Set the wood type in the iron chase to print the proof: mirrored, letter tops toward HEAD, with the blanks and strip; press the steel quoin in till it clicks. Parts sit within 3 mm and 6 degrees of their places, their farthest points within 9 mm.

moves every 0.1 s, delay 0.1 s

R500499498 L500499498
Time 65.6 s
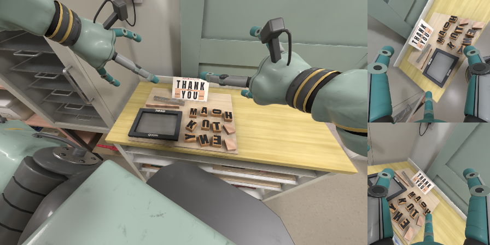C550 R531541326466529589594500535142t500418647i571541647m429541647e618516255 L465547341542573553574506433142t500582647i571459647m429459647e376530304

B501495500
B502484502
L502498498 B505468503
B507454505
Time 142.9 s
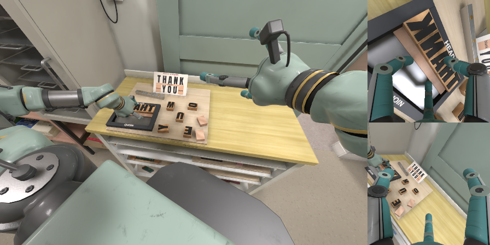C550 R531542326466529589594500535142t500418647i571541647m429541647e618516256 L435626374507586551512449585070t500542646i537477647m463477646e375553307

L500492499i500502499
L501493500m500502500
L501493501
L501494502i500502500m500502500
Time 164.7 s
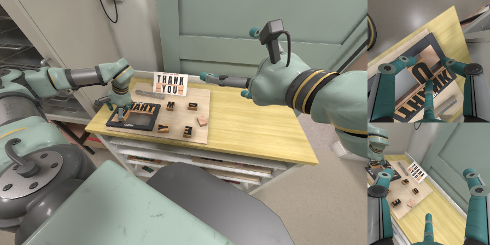C550 R531542326466529589594500535142t500418647i571541647m429541647e618515255 L422617365461592507410460518058t500537646i532482647m468482646e386554323

L502507498500494499500m510501498
L502511498i489501497
L501512498
L500510499
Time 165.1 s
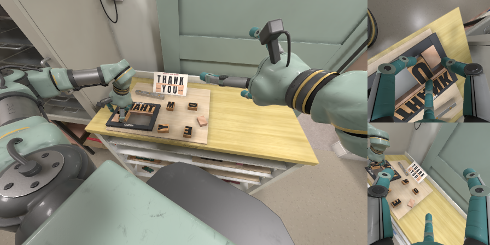C550 R531542326466529589594500535142t500418647i571541647m429541647e618515255 L422620365462592505409461513058t500537646i532482647m468482646e387555324

L498507498
L497504499
L496502498
L496500499m511501498
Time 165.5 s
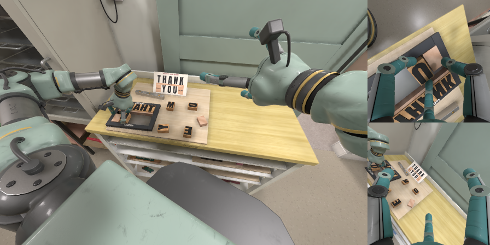C550 R531542326466529589594500535142t500418647i571541647m429541647e618515255 L422623365462592505409461513058t500537646i532482646m468482646e387555323

Li489500497
hold
Lm511501498
Li489501498
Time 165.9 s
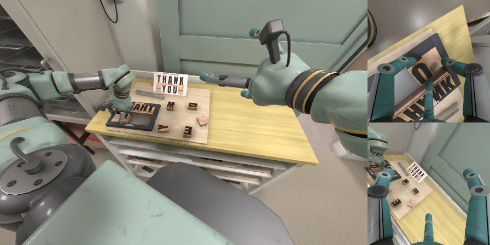C550 R531542326466529589594500535142t500418647i571541647m429541647e618515255 L421623365462592505409461513058t500537646i532481646m468482646e386555323

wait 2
Li489502498
L500498498m512501498
hold
L500497498
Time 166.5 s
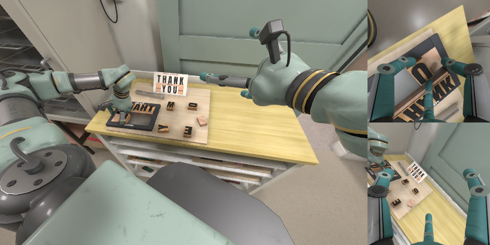C550 R531542326466529589594500535142t500418647i571541647m429541647e618515255 L421623365462592505409461513058t500537646i532481646m468481647e386555323

hold
Li488503498
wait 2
L500499498t500509500i496498499m504497499
L500499497t500510500i499497499m501496499
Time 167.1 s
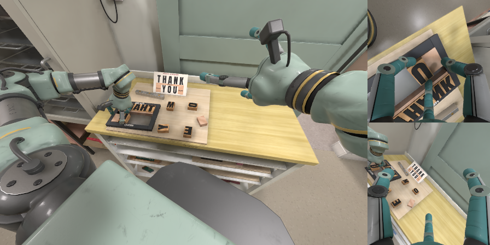C550 R531542326466529589594500535142t500418647i571541647m429541647e618515255 L421623365462592505409461513059t500537646i532481647m468481647e386555323

L500499496i501496499m500495499
L500498497i502497499m499497499
L500497498i503498499m498498499
L500494498i504498500m497499500
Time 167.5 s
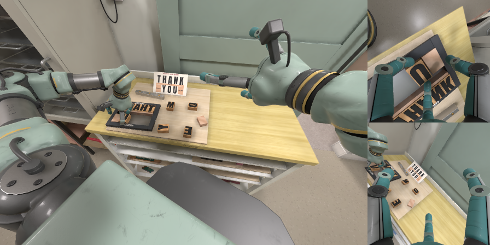C550 R531542326466529589594500535142t500418647i571541647m429541647e618515255 L420623364462592505409461512070t500546646i534477646m466476646e386555322

L501487499i505500501m496499500
L502480499500502500500m496501501
L509474502500507500500i503501500m496501500
L518472504500514501500i502500500
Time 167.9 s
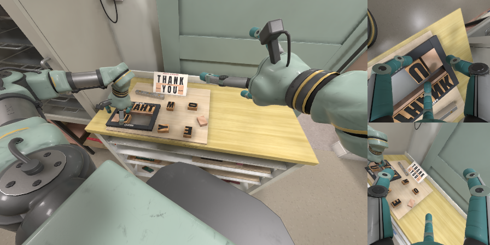C550 R531542326466529589594500535142t500418647i571541647m429541647e618515255 L421619364462592505409461514076t500546646i539477647m461476646e385554322

L530477508500519501500m499500500
L540483510500523501500
L546489512500524500500
L549493513500525500500
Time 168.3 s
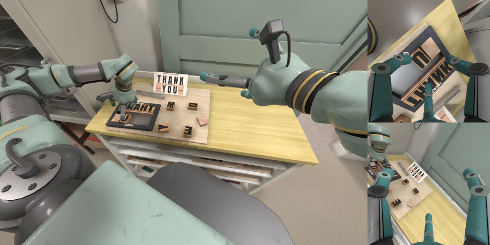C550 R531542326466529589594500535142t500418647i571541647m429541647e618516255 L431612367463592513414461533077t500546646i540477647m460476646e391554328

L549496513501525500500
L549498513501525500500
L549499512501524500500
L550498512501524500500
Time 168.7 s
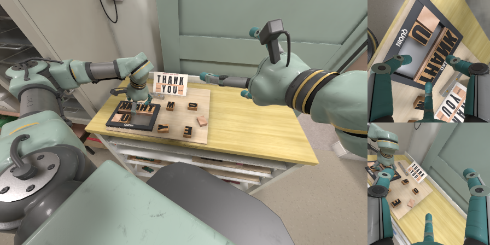C550 R531542326466529589594500535142t500418647i571541647m429541647e618515255 L447611372468592524427460556077t500546646i540477647m460476646e401554336

L550498512501524500500
L550498512501525500500
L549499511501524500500
L549498511501524500500e533500517
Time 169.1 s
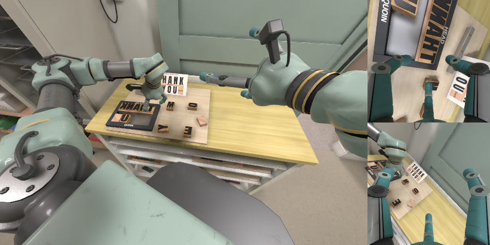C550 R531542326466529589594500535142t500418647i571541647m429541647e618515255 L464611377476592532446460574077t500546646i540477647m460476646e411555343

L550498511501524500500e533498516
L550498512501525500500e531500514
L550498512501525500500
L549499511500525500500
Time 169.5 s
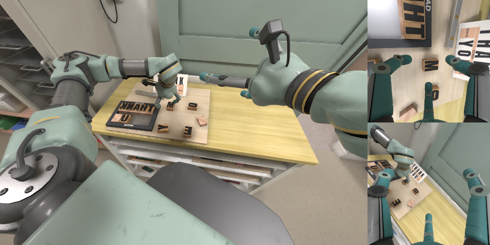C550 R531542326466529589594500535142t500418647i571541647m429541647e618515255 L481611381486591538469459586077t500546646i540477647m460476646e421555347

L550499511500524500500
L550499511501524499500
L549500510501524499500
L546501510501523499500
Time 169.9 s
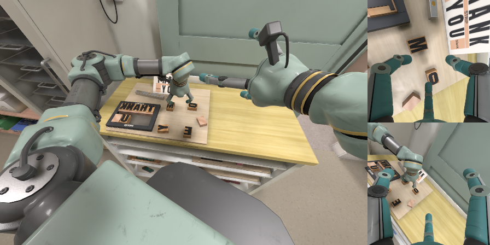C550 R531542326466529589594500535142t500418647i571541647m429541647e617516256 L498612386497591541495459591077t500546646i540477647m460476646e432556351

L539504508501520500500
L531506506501516500500
L519505502501511500500
hold
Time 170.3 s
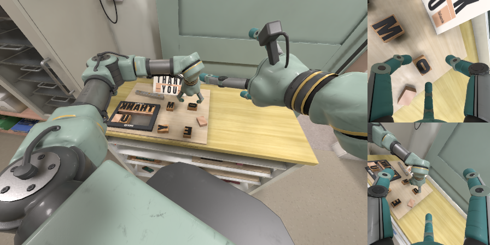C550 R531542326466529589594500535142t500418647i571541647m429541647e617516256 L511614388507591541516459590077t500546646i540477647m460476646e438558352

L502499499500502499500
hold
hold
L500511503i499500500m500501500
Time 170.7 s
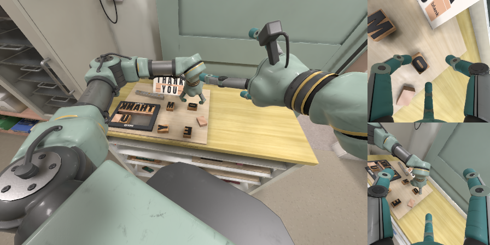C550 R531542326466529589594500535142t500418647i571541647m429541647e617516256 L513614389509591541518458589077t500546646i540477647m460476646e438559352

L501522506t500494499i492504499m507505499
L501530507t500498500i498501500m502502500
L501528504t500492499i490506499m510506499
L500519501t500501501i502499501m498499501
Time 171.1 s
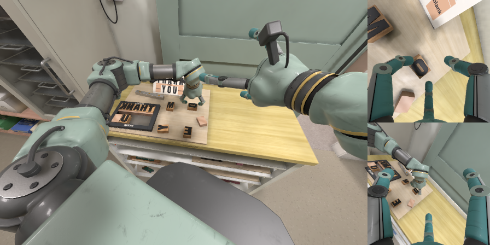C550 R531542326466529589594500535142t500418647i571541647m429541647e617516256 L513621391509591540518459589069t500543646i536479646m463479646e439564352

hold
hold
Li502499500
hold
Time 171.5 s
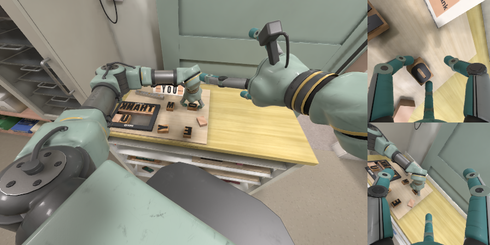C550 R531542326466529589594500535142t500418647i571541647m429541647e617516256 L513625391509591541518459589072t500544647i538478647m462478647e439565351

Lt500495500i496503500m504502500
Lm505502500
Lt500494500i495503500m505502500
Lt500497499i496502499m504502499
Lt500489497i486508496m513508496
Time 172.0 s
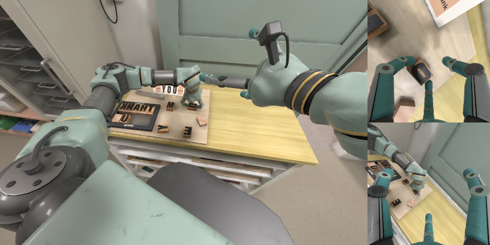C550 R531542326466529589594500535142t500418647i571541647m429541647e617516255 L513625391509591541518459589062t500538647i534481647m466480647e439565351

Lt500483495i478512492m521512492
L500496499t500486496i481510493m519510493
L500486499t500508502i500495501m501496501
L499475499500498500500i502494502m499495502
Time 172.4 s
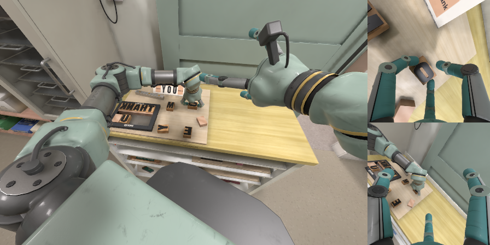C550 R531542326466529589594500535142t500418647i571541647m429541647e617516255 L513625391509591541518459589045t500523643i531489645m468488645e439565351

L494465497500493500500i501493501m500494502
L487462494500487500500t500504501i499495500m502495501
L475468491500481500500i498496500
L465477488500478500500m503498500
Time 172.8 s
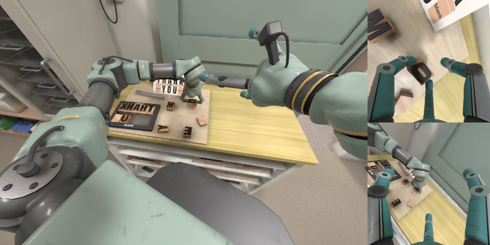C550 R531542326466529589594500535142t500418647i571541647m429541647e617516255 L510615390505591541510458590061t500536646i534480647m467480648e438558352

L458487486500476501500i497500500
L455492485500475500500m503501499e477488495
L454496484500475500500i497502499m503502499e476487494
L454497484500475500500i496502499e476487494
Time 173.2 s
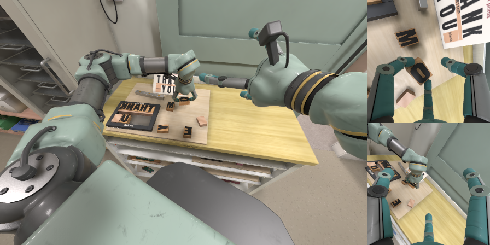C550 R531542326466529589594500535142t500418647i571541647m429541647e617516255 L496610386494591541485458590061t500537646i534478647m467479647e429554350

L454498484500476501500i496503499m503502499e477492493
L455499484500476501500m504502499
L455499484500476500500i496503499
L455499484500475500500m504502499
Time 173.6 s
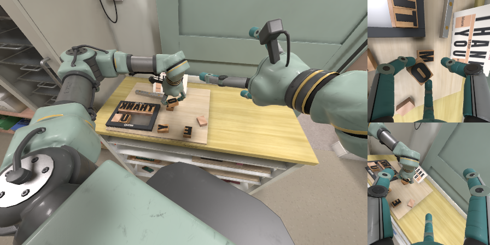C550 R531542326466529589594500535142t500418647i571541647m429541647e618515255 L480610381482591538460458582060t500537646i533481647m467481647e420551347

L455498483499475500500i495502499
Re501502500 L455498483499475500500e476494488
L455498483500475500500m505502499e476493487
L455498483500475501500i495501499
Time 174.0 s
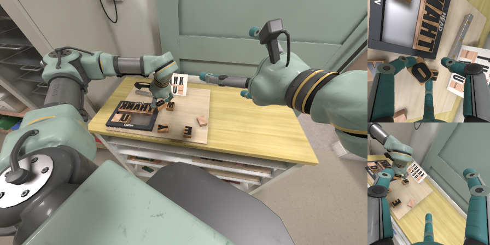C550 R531542326466529589594500535142t500418647i571541647m429541647e618515255 L465610376473591531438459567059t500537646i533482647m467482647e411550343

L455498483500476501500
L455499483500476500500i494501499
L456500483500476500500
L456502483500475500500m506501498
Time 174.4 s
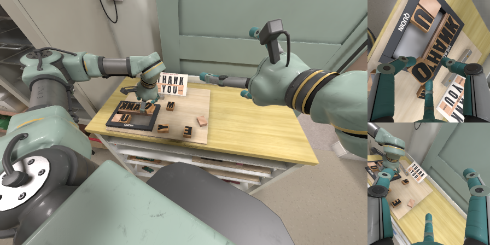C550 R531542326466529589594500535142t500418647i571541647m429541647e618515255 L449610370465591522422459547058t500537646i533482647m467482647e401550337

L458506483500476500500i494501499
L461510484500476500500
L470514487500480500500m506500499
L480516491500483501500i493501499
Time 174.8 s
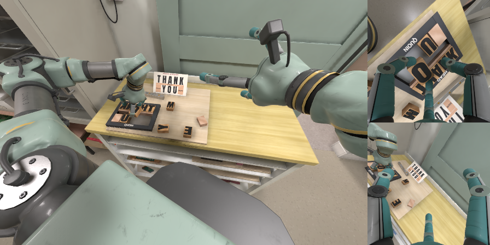C550 R531542326466529589594500535142t500418647i571541647m429541647e618515255 L435612365461591511412459523058t500537646i533482647m467482646e393552330

L490512495500490501500m507500499
hold
L500500498500499500500
hold
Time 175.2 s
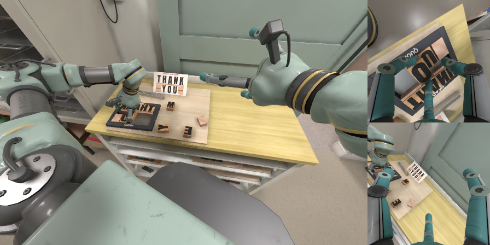C550 R531542326466529589594500535142t500418647i571541647m429541647e618515255 L431617364459591506410458512058t500537646i533482647m467482646e393553329

L500498498
Lm507501499
L501499499i492501499m507501500
L504501499499499500500
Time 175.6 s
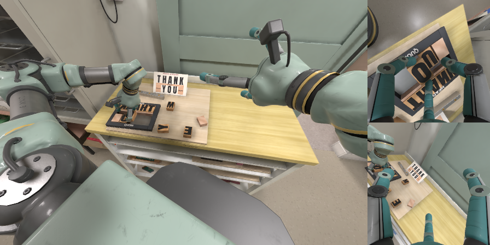C550 R531542326466529589594500535142t500418647i571541647m429541647e618515255 L431617363459591506410458513058t500537646i533482647m467481646e393553329

L506504499497499500500m508501499
L506509499i492501498
L503512499
L501512499
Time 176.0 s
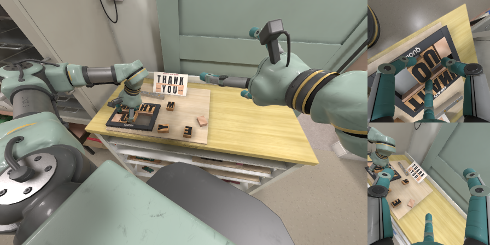C550 R531542326466529589594500535142t500418647i571541647m429541647e618515255 L433619363459591503410459513058t500537646i532482647m467481647e394554331

L500508499m509501498
L498504499i492500498
L496501499
L494500499
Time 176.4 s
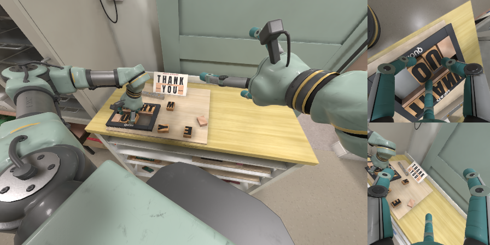C550 R531542326466529589594500535142t500418647i571541647m429541647e618515255 L432622363459591503410459513058t500537646i532482647m468481647e394555331

L494500499
L495500499
L496499499i491501498m509502498
hold
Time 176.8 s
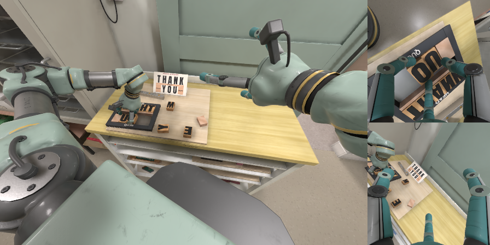C550 R531542326466529589594500535142t500418647i571541647m429541647e618515255 L430623364459591503410459513058t500537646i532481646m468481647e393555330

hold
Li491502498
hold
Lm509502497
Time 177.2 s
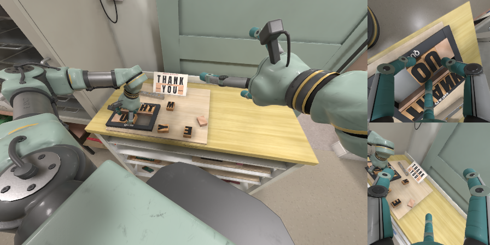C550 R531542326466529589594500535142t500418647i571541647m429541647e618515255 L430623364459591503410459513058t500537646i533481646m468481647e393555330

L500499498t500505500i495500499m505500498
L500499497t500510500i500496499m499497498
L500499496i502496499m498496499
Li503496499m497496499
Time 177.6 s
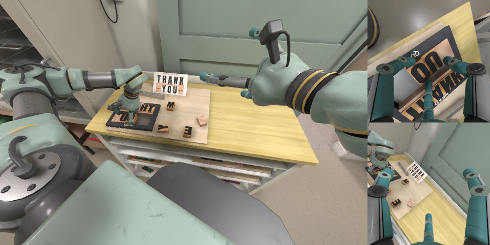C550 R531542326466529589594500535142t500418647i571541647m429541647e618515255 L430623363459591503410459513068t500545646i534478646m466478645e393555330

Li504498500m497497500
L500497498i505499501m495499501
L500494499i505500501m495500501
L500488499
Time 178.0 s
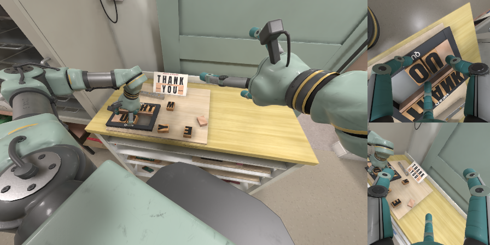C550 R531542326466529589594500535142t500418647i571541647m429541647e618515255 L430623363459591503410459513075t500546646i539476646m461476646e393555329

L501482499500501500500
L504479498500506500500
L507479497500513500500
L514482495500519499500
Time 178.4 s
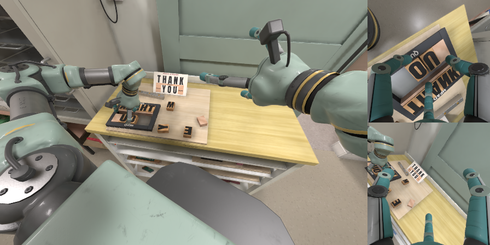C550 R531542326466529589594500535142t500418647i571541647m429541647e618515255 L431617363459591506411459518077t500546646i540476647m460477646e392553329

L519485493500522499500
L523489492500523499500
L525492492501523500500
L526495492501523500500
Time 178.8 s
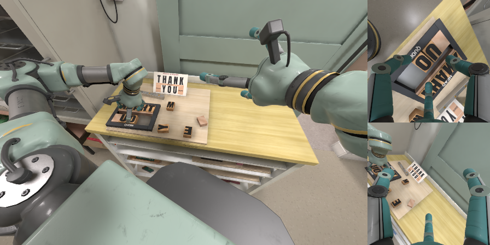C550 R531542326466529589594500535142t500418647i571541647m429541647e618515255 L438613361463592516418460541077t500546646i540476647m460477646e393552330

L527496491500524499500
L527497491500524499500
L527497491500524499500
L527498491500523499500
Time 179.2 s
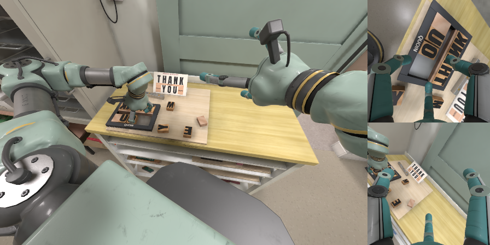C550 R531542326466529589594500535142t500418647i571541647m429541647e618515255 L447612359470592526432460562077t500546646i540476647m460477646e396552332

L527498491499523499500
L527499491499523499500e511497509
L527499491500524499500
L527499490500524499500
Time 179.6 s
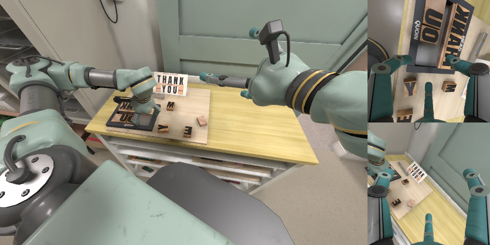C550 R531542326466529589594500535142t500418647i571541647m429541647e618516256 L456613357478592532451461578077t500546646i540476647m460477646e399552335

L528499490500524499500
L528499490499523500500
L528499491500523500500
L527500491500523499500
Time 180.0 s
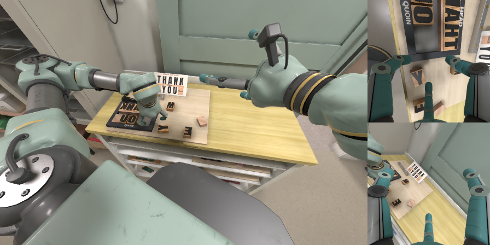C550 R531543326466529589594500535142t500418647i571541647m429541647e618516256 L466613354488592536474462589077t500546646i540476647m460477646e403552338

L525501491500522499500
L522502491499519499500
L517502493499516500500
L510502495
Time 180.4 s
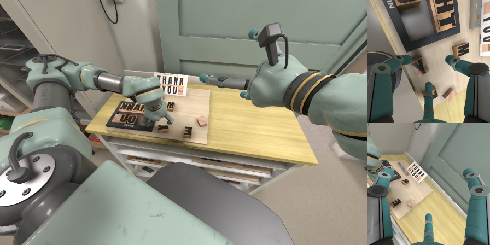C550 R531543326466529589594500535142t500418647i571541647m429541647e618516256 L474614351498593537495462593077t500546646i540476647m460477646e406553340

L505500497500505500500
hold
hold
hold
L500511502t500497500i497502500m503502500
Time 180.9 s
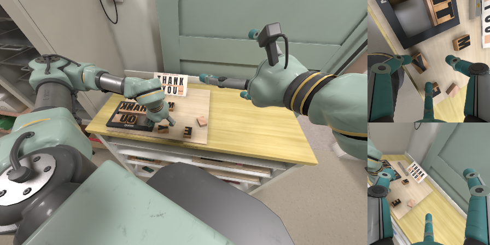C550 R531543326466529589594500535142t500418647i571541647m429541647e618516256 L475615351500593537499463593077t500546646i540476647m460477646e406553340

L500523506t500491499i488507498m511507499
L500531506500499500500t500496500i495503500m505503500
L500529504t500501500i502499500m499499500
L500518501m495497501
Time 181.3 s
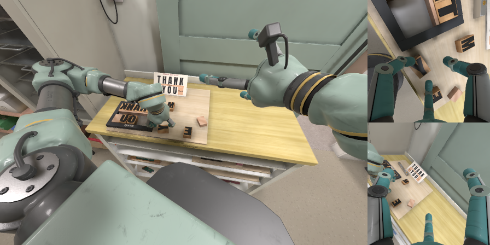C550 R531543326466529589594500535142t500418647i571541647m429541647e618516256 L475622353499593537499463593063t500541646i533480646m466481646e407558340

L500508499
hold
hold
hold
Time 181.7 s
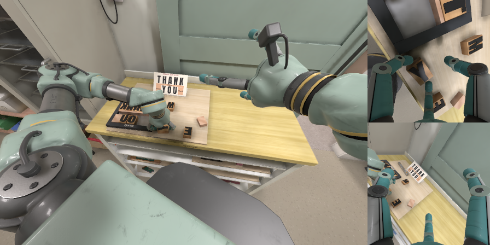C550 R531543326466529589594500535142t500418647i571541647m429541647e618516256 L475626353499593537499463593072t500544646i538478646m462478647e407559340

Lt500496501i497502501m504502500
Li496503501m504503500
Lt500495500i496503500m504503500
Lt500499500i499501500m501501500
Lt500492498i491505498m509505498
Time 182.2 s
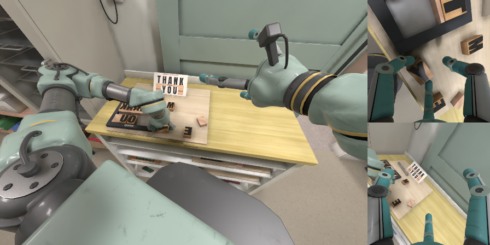C550 R531543326466529589594500535142t500418647i571541647m429541647e618516256 L475626353499593537499463593063t500539647i535480647m466481647e407559340

Lt500498500i497501500m503501500
Lt500493499i491505498m509505498
Lt500502501i498500500m501499500
L501497499
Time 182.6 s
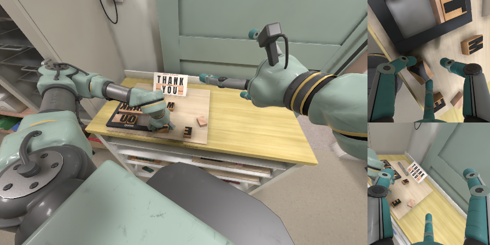C550 R531543326466529589594500535142t500418647i571541647m429541647e618516256 L475626353499593537499463593056t500534646i533483647m467483647e407559340

L501487499i498498500e501491502
L500476499500501500500t500501500m503499500
L499470499500506500500
L498471500500512500500i497500500
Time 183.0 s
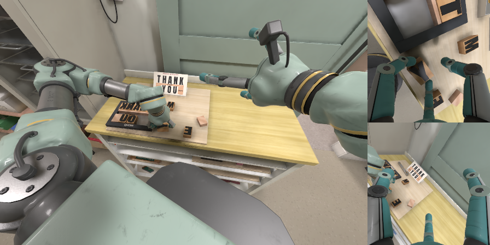C550 R531542326466529589594500535142t500418647i571541647m429541647e618515255 L475619353500593537500463593060t500537647i533481647m466481647e406554340

L495478501500518500500
L491484503500521500500m504501499
L488489504500523500500i496501499
L487492504501524500500
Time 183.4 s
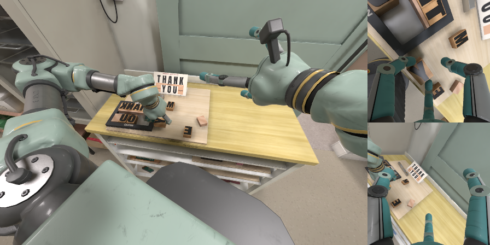C550 R531541326466529589594500535142t500418647i571541647m429541647e618515255 L472613354508593536521463591059t500536647i533481647m467481647e398552334

L487494504501524500500m504501499
L486496504500524500500i496501499m505501499
L486496505500524500500
L485497505500524500500i495501499
